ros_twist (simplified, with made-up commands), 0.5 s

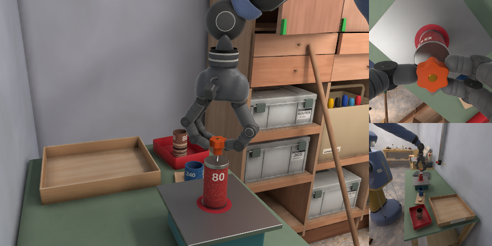R 697 0 1050, -1 0 -100, 92 -39 0, 25, tips 0 -24 157, 15 25 160, -15 23 159. Camera 727 656 1338, 7 -94 -34, -100 -8 2

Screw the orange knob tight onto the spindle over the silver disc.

twist: {linear: {x: 0.000, y: 0.000, z: -0.021}, angular: {x: 0.00, y: 0.00, z: 0.00}}
gripper: {position: 0.010}
thumb: {thumb_x: 0.000, thumb_y: 0.000, thumb_z: 0.000}
index: {index_x: 0.000, index_y: 0.000, index_z: 0.000}
middle: {middle_x: 0.000, middle_y: 0.000, middle_z: 0.000}
